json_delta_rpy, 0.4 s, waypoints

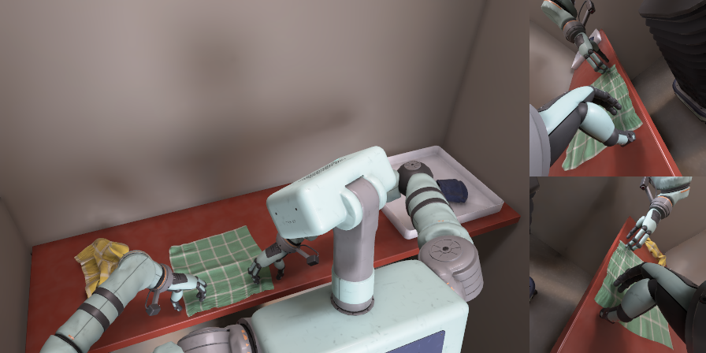R 390 22 27, 0 0 -100, 19 98 0, 42, tips 13 12 105, 18 69 106, 4 65 105. L 390 231 28, 0 0 -100, -19 98 0, 43, tips 13 -13 104, 17 -69 105, 3 -68 105. Base. Camera -274 274 947, 73 -27 -63, -35 -94 -1

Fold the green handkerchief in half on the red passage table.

{"right": {"position": {"x": 8.8, "y": -0.4, "z": 33.9}, "rotation": {"roll": -0.1, "pitch": 0.0, "yaw": -16.5}, "grip": 0.39, "thumb": {"thumb_x": 0.0, "thumb_y": 5.0, "thumb_z": -0.2}, "index": {"index_x": 0.3, "index_y": -7.7, "index_z": -0.1}, "middle": {"middle_x": 0.0, "middle_y": -5.0, "middle_z": 0.0}}, "left": {"position": {"x": 9.2, "y": 0.4, "z": 33.7}, "rotation": {"roll": 0.0, "pitch": 0.1, "yaw": 16.1}, "grip": 0.39, "thumb": {"thumb_x": 0.0, "thumb_y": -4.7, "thumb_z": 0.0}, "index": {"index_x": 0.5, "index_y": 7.2, "index_z": -0.1}, "middle": {"middle_x": 0.3, "middle_y": 6.6, "middle_z": 0.0}}, "base": {"forward": -0.1, "left": 0.1, "turn_left": 0.0}}
